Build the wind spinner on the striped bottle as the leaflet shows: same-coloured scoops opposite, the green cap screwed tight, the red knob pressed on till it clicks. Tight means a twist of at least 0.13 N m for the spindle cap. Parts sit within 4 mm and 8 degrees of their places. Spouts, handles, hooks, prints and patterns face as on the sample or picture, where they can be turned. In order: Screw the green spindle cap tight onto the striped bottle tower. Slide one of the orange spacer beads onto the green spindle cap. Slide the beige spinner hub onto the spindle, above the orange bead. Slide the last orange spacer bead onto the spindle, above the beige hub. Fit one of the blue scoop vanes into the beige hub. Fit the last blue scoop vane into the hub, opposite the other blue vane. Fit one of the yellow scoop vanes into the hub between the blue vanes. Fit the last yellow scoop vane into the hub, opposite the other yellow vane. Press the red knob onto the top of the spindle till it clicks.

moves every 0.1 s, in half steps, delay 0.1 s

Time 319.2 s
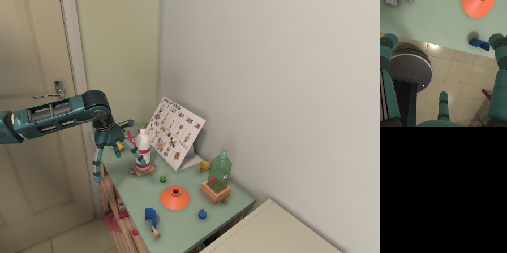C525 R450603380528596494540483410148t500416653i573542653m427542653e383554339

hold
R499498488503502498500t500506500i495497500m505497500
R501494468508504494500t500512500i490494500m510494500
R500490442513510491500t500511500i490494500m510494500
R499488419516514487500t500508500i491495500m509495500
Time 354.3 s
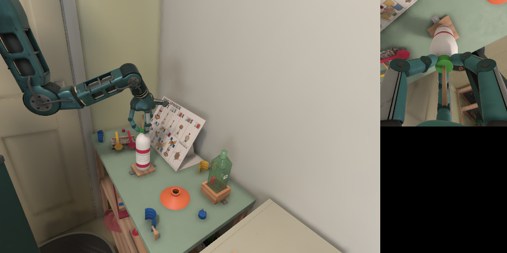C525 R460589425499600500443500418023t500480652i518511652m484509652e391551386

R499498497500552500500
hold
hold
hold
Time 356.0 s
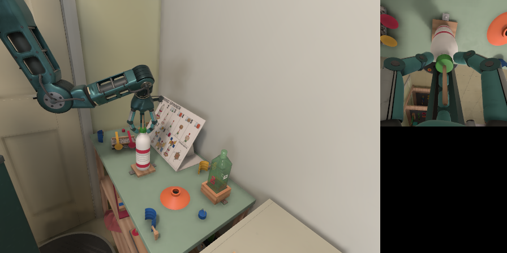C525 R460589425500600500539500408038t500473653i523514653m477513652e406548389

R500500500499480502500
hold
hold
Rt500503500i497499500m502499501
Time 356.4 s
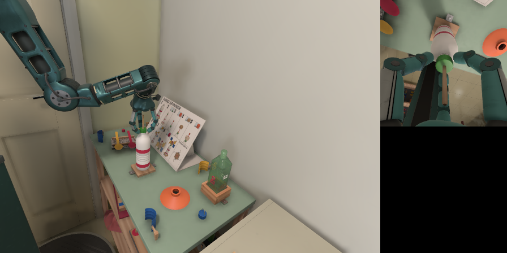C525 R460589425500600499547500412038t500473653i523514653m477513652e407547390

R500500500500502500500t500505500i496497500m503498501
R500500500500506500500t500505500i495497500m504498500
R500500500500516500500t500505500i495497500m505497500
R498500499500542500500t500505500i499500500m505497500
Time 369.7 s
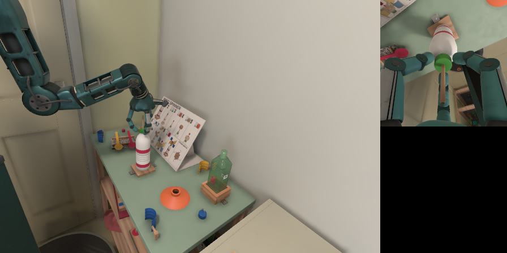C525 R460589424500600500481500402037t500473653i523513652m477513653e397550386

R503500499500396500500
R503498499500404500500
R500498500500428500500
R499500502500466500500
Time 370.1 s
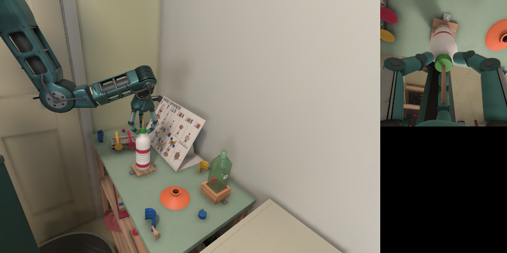C525 R460589424500600500545500411038t500473653i523513653m477513653e407548389

hold
hold
R500498500500500500500
hold
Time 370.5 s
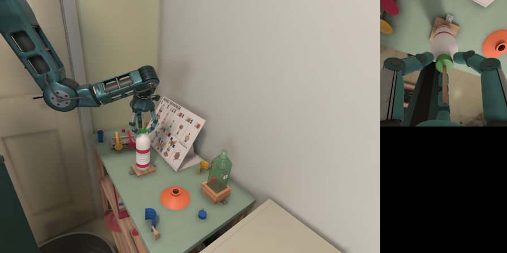C525 R460589424500600500548500412038t500473653i523513653m477513653e407547389

hold
hold
hold
R500502500
hold
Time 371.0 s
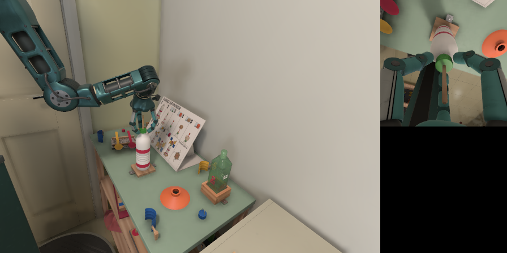C525 R460589425500600500548500412038t500473653i523513653m477513653e407547389

hold
hold
Rt500506500i496497500m505497500
R500500500500502500500
R500500500500506500500t500506500i495497500m505497500
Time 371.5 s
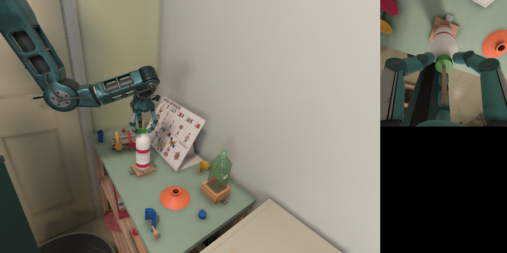C525 R460590425500600500548500412030t500477653i520512653m480512653e407547389

R500500500500516500500t500506500i495497500m505497500
R500500500499542502500t500501500i500500499m502499500
R500500500500570500500t500507496i490494495m510494495
R498502499500590500500t500514493i482490490m518490490
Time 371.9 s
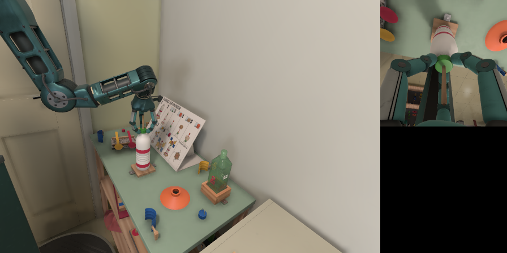C525 R460590425500600499521499402026t500479653i519511652m482510653e403549388

R498500499500600500500t500516493i481489490m519489489
R498500499500604500500t500517492i480488489m520488488
R500500500499602497500t500519490i478487487m522487486
R498500499499596497500t500520490i477487486m523487485
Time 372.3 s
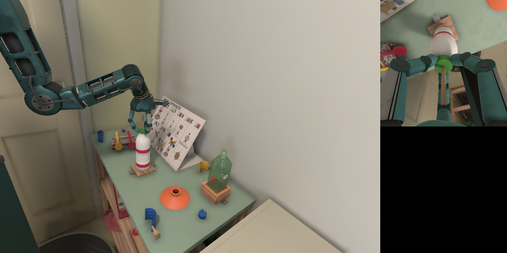C525 R460590425499600500451499413024t500480652i518510652m483510652e393551386

R500498500501584498500
R500498500500552500500t500519490
R500498500500520500500
R500498500500504500500t500514494i484490492m516490491
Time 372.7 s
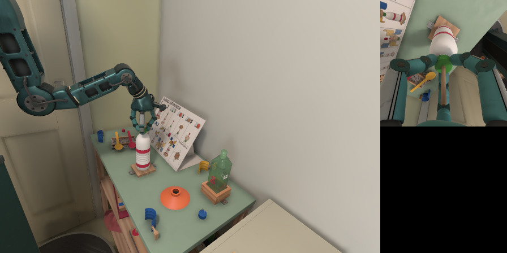C525 R460590425500600500421500439023t500480652i518510652m483510652e390552386

Ri484490492
Rm516490491
Ri484490491
hold
Rt500507497i492495496m508495496
Rt500499500i500500501m501500500
R500500500500498500500i501500500m499500500
R500500500500496500500t500499500i501501500m499501500
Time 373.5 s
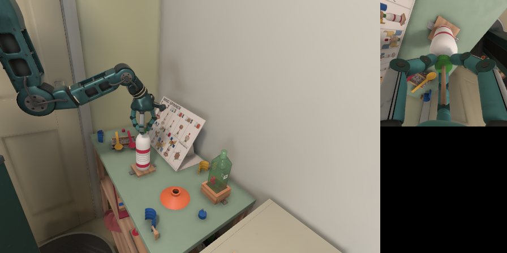C525 R460590425500600500421500439027t500478653i519511653m482510653e390552386

R500500500500476500500t500498499i501501499m499501499
R498500499500446500500t500497500i502501500m498501500
R498500499500418500500t500496500i504502500m496502500
R500502500500402500500m496502500
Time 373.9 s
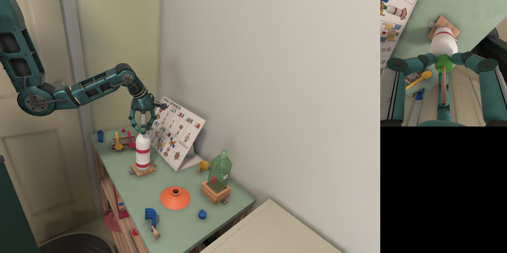C525 R460590425500600500446500416033t500475652i521512653m479512652e392551386

R503500499500396500500
R503500499500394500500
R502500501502398501500
R500500500502404501500
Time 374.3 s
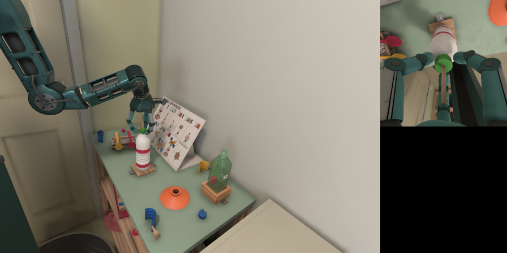C525 R460590425500600500518500402038t500473653i524514653m477513652e402549388

R500500500500430500500
R500500500499464502500
R500500500499490502500
R500498500
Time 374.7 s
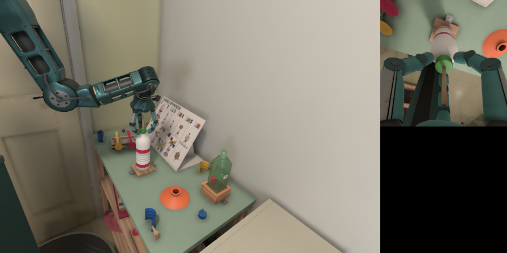C525 R460590425500600500549500413038t500473653i524514653m477513652e408547390

hold
Rt500505500i495497500m504498500
hold
R500500500500504500500t500505500i495497500m504498500
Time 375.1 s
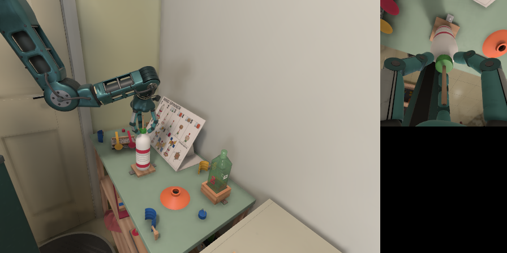C525 R460590425500600500548500412033t500476653i522512653m478512652e408547390

R500500500500510500500t500505500i495497500m504498500
R498500499500528500500t500505500i500500499m504498500
R498502499500556500500t500501499i497498498m501499499
R498502499500580500500t500508496i488493494m510494495
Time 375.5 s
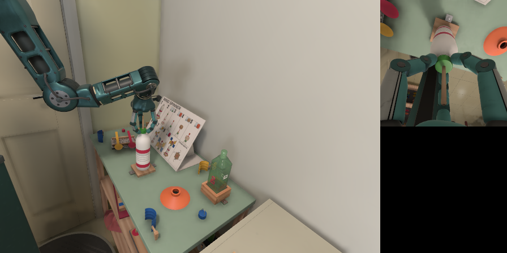C525 R460590425500600500536500407027t500479653i520511653m481511653e404548388

R499502497500596500500t500514493i480488490m517490490
R498500499498602499500t500520490i475485485m523487486
R498500499498606499500
R498500499501602498500i477486486
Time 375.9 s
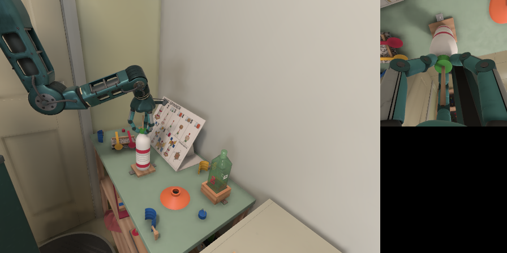C525 R460590425499600499469499405024t500480652i517510652m483510651e394551386

R498500499501594498500
R498498499498568499500
R500498500498534499500
hold
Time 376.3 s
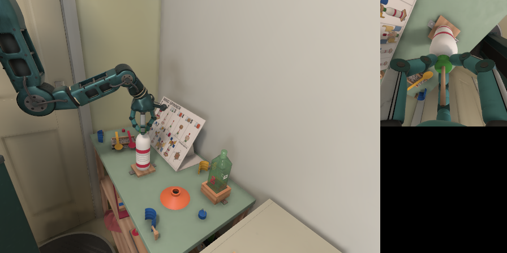C525 R460590425500600500422500437023t500480652i517510652m483510651e390552385

Rt500517492i480488489m518489490
R498498499500500500500t500514493i484490491m515491492
hold
Ri484490491m515491492
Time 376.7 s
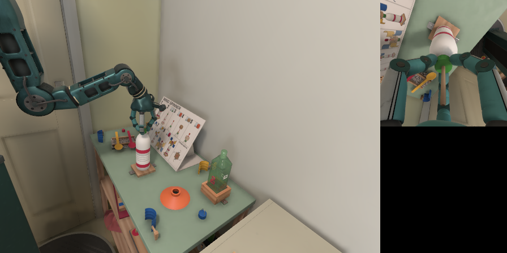C525 R460590425500600500421500439024t500479652i517510652m483510652e390552385

Rt500507497i492495496m508495496
Rt500500501i499500500m501500500
R498500499500498500500t500499500i501500500m499500500
R500500500500496500500t500499500i501501500m499501500
R500500500500476500500t500499499i501501499m498501499
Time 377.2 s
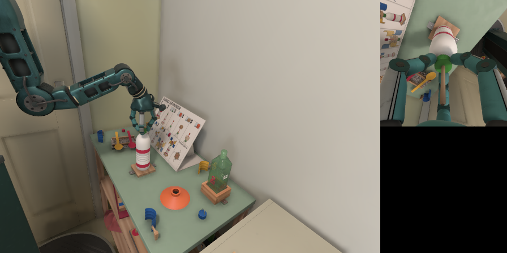C525 R460590425500600500422500438028t500477653i519511653m481511652e390552385

R500500500500446500500t500498500i502501500m498501500
R500500500500418500500t500496499i504502500m496502500
R500500500500402500500t500496500
R500500500500396500500t500498500
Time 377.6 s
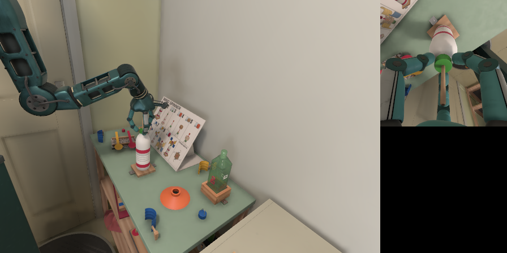C525 R460590424500600500463500407036t500473652i522513652m478513652e394551386

R500500500500394500500
R503500499500398500500m499501501
R503498499500404500500
R502498501500430500500
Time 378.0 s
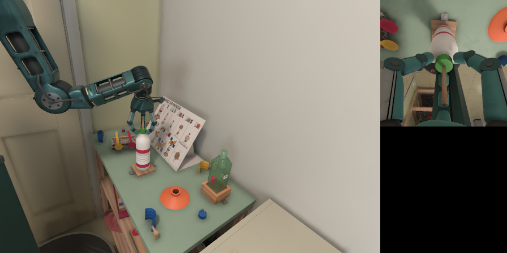C525 R460590424500600500534500406038t500473652i523513652m476514653e405548389

R499500502500464500500
hold
R498500499
hold
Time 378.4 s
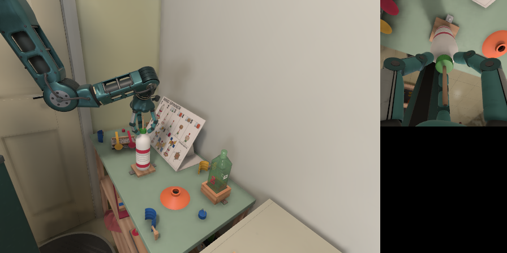C525 R460590425501600500549500413038t500473652i523514652m476514653e407548389

Rt500505500i496498500m505497500
hold
R502500501500504500500t500505500i496498500m505497500
R500500500500510500500t500505500i496497500m505497500
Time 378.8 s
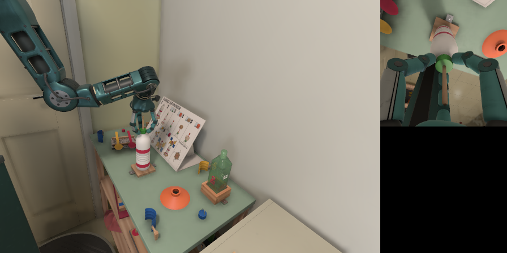C525 R460590425500600500548500412029t500478652i520512653m481511653e407548389

R500500500500528500500t500505500i495497500m505497500
R500500500500556500500t500504498i495497497m506497497
R498500499500582500500t500511494i486492492m515492491
R498502499500596500500t500517490i478487486m523487485
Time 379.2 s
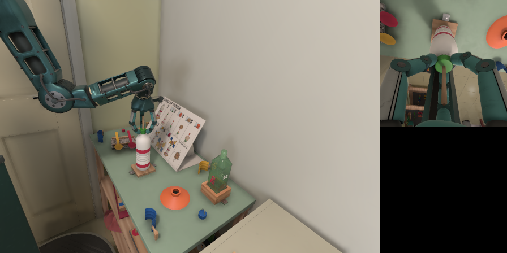C525 R460590425500600499504499400024t500479652i518511652m483510652e402549388

R500500500500602500500t500519490i477486486m523487485
R500498500500604500500
R500498500501600498500
R500498500499594497500i478487487
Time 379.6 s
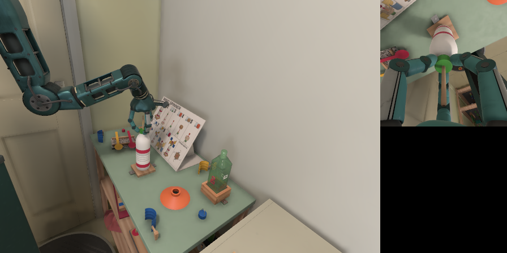C525 R460590425499600500444499417023t500480652i518510652m483510652e392551386

R500498500499570497500
R500500500500490500500
R499500497
hold
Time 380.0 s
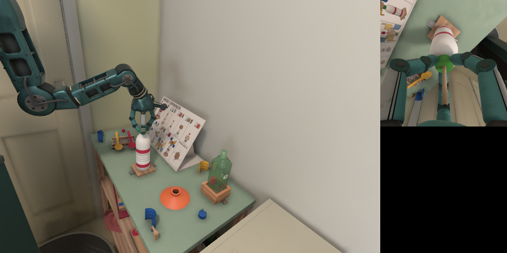C525 R460590425500600500435500424023t500480651i518511652m484509652e391551386

R499500497500500500500
hold
hold
R499500497500508500500i477486486m522487487
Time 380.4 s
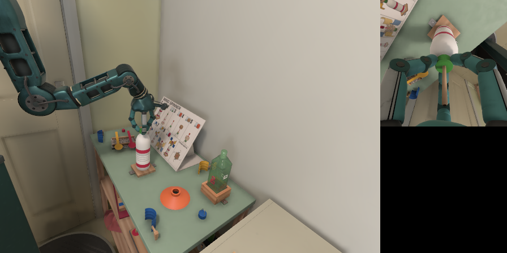C525 R460590425500600500435500424023t500480651i518511652m484509652e391551386

R501500498500518500500
R501500498500522500500
R499500497500522500500
R499500497500518500500
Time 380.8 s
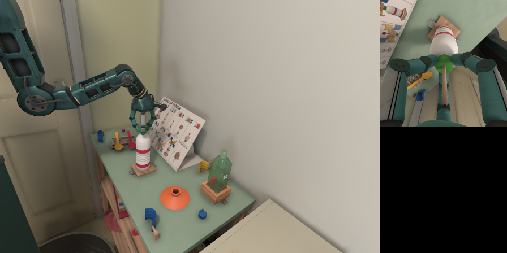C525 R460590425500600500426500433023t500480651i518511652m484509652e390552385

R499500497500516500500
R499500497500512500500
hold
hold
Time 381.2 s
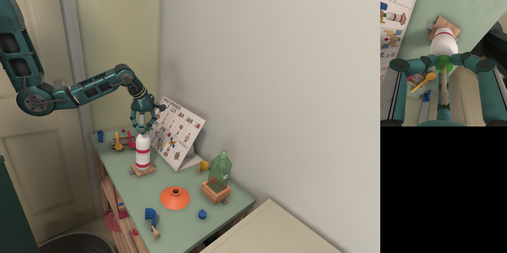C525 R460590425500600500422500438024t500480652i518511652m483510652e390552385

Rt500514493i481488489m519489489
Rt500506498i493495497m507496497
Rt500499500i501500500m499500500
R499498497t500499500
R498482499499496502500t500499500i502501500m499500500
R500462500500490500500t500499500i502501500m499501500
R504438508503486495500t500497499i504503500m495503500
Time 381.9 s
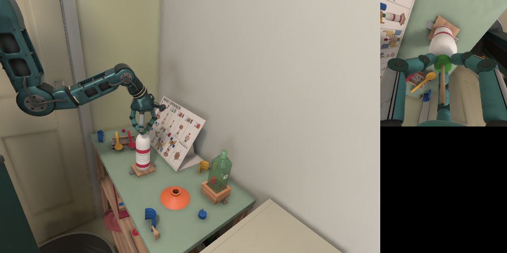C525 R460586424500600500423500436029t500477652i520512652m481511653e391551386

R505426515505484492500t500495500i504503500m494503500
R508430527508482484500
R510442540513480477500
R510454547516480472500t500499500i501501500
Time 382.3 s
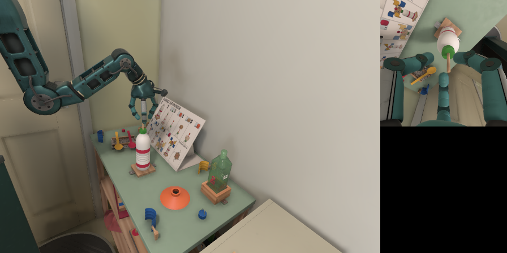C525 R462574429508600505431509428039t500472652i524514652m476514653e393551387

R505460551516480472500
R499462557515478474500t500499500
R497462563514476476500
R492466571514472478500
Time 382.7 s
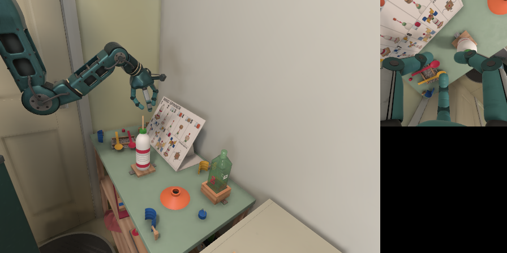C525 R463565440525595518447529421040t500471652i525514652m475514653e391551387

R486468579510470481500
R478472588508468484500
R472474594507466486500
R470476597504466486500
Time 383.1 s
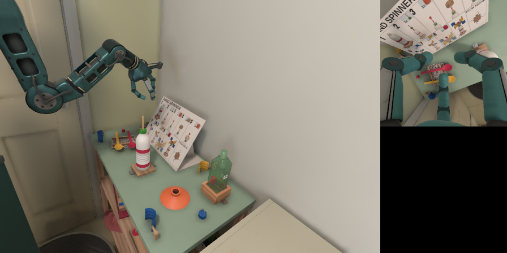C525 R460559457532589531470541414041t500471652i525514652m475514653e393551391

R468476599502466487500
R470476600500468488500
R470476600498468489500
R467474601494470487500
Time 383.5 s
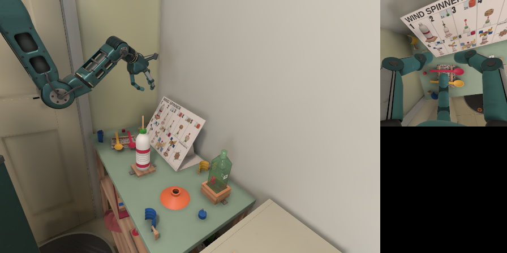C525 R452553481532586539498542409041t500471652i525514652m475514653e398548401

R466474600494472484500
R466476600492474483500
R465478597490476482500
R465478594487478480500
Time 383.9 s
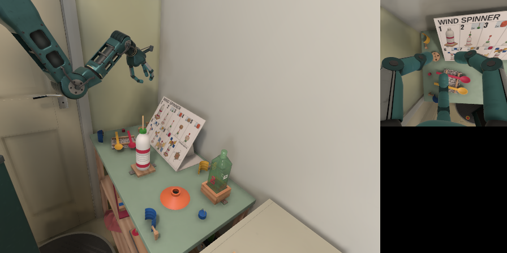C525 R446548499535585540517536408041t500471652i525514652m475514653e401542415

R467480586486480481500
R474484569489486483500
R481488547493490488500
R489492524497494493500
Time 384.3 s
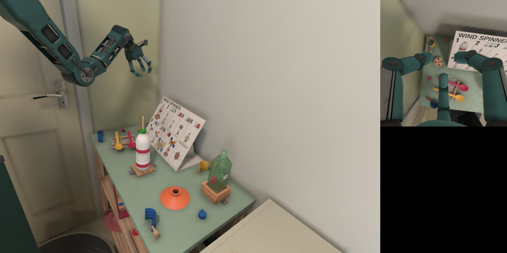C525 R440545516541583537532525409041t500471652i525514652m475514653e400536427

hold
hold
hold
R511500505504498505500t500502500i498499500m503498500
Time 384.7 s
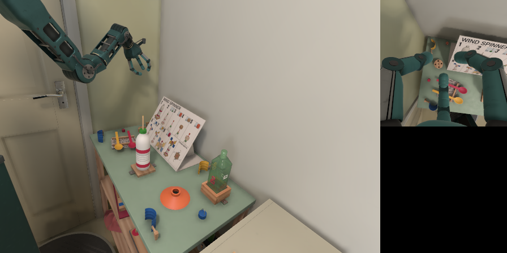C525 R439544517542583537535524409041t500471652i525514652m475514653e400535428

R524496514508494510500t500505500i496498500m505497500
R546492525512492515500
R564486537513492516500t500504500i496498500
R572484547506500506500t500503499i496498499m504497498
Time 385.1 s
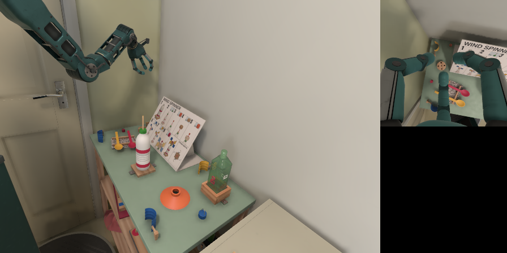C525 R446543521534583544536531412032t500476652i521512652m480512653e407531430

R567484551496508492500t500508497i489494496m512493495
R547488548486514481500t500501499i498499499m503498499
R527492539482518476500t500505498i493496497m506496497
R515494532479520474500t500497502i505503502m493504503
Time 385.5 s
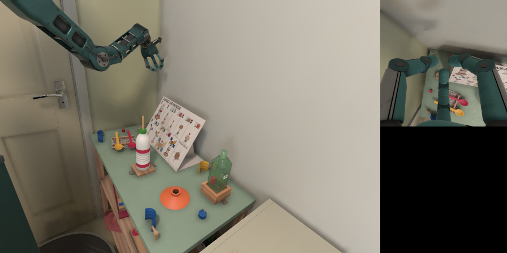C525 R459540531541583538532525409018t500480650i515509650m487508650e411520440

R515494524479520474500t500497502
R517494521480518475500i505503503
R517496518484516477500
R512496515486512481500
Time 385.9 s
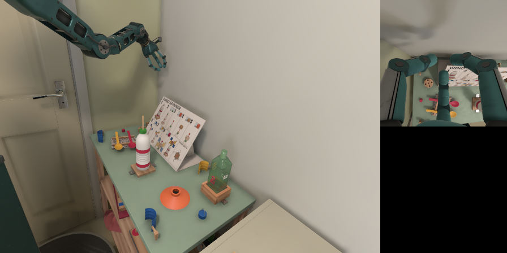C525 R463539536561578517521505402028t500478652i519511653m481511652e408510449

R506496509490508486500
R502496504
hold
R500498500500500500500
